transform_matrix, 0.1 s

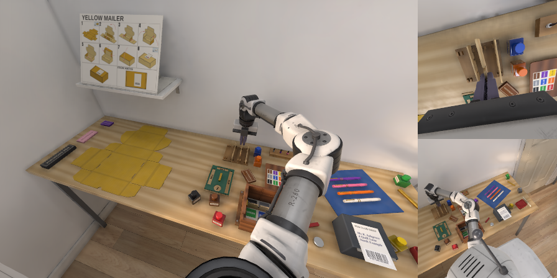R 884 39 104, 0 -1 -100, 2 -100 1, 3. Base. Camera 251 25 655, 72 22 -65, 30 -96 0
matrix: 1.000 0.015 0.005 0.884 0.015 -1.000 -0.006 0.039 0.004 0.006 -1.000 0.104; gripper: 0.003
base: 0.000 0.000 0.000

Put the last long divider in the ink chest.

matrix: 0.991 0.130 -0.001 0.858 0.130 -0.991 -0.003 0.028 -0.002 0.003 -1.000 0.145; gripper: 0.000
